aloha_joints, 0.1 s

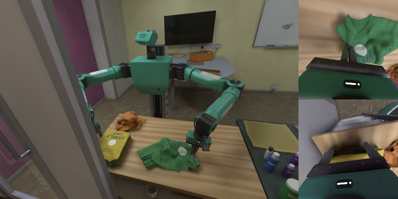R joints 93 34 -102 79 -81 77 -48, 691 -198 848, -1 9 -100, -100 -2 1, 100. L joints 83 57 -87 87 -83 80 -151, 637 364 842, 1 -22 -98, -1 -98 22, 4. Torso joints 542. Base. Camera 1186 332 1458, -83 -28 -48, -28 96 -7
[1.442, 0.999, -1.521, 1.523, -1.454, 1.392, -2.644, 0.04, 1.624, 0.596, -1.774, 1.378, -1.422, 1.347, -0.832, 0.91, 0.542, 0.000, 0.000, 0.000]

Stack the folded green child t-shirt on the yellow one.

[1.439, 0.998, -1.522, 1.522, -1.454, 1.390, -2.644, 0.18, 1.624, 0.605, -1.773, 1.379, -1.422, 1.348, -0.840, 0.91, 0.542, 0.000, 0.000, 0.000]
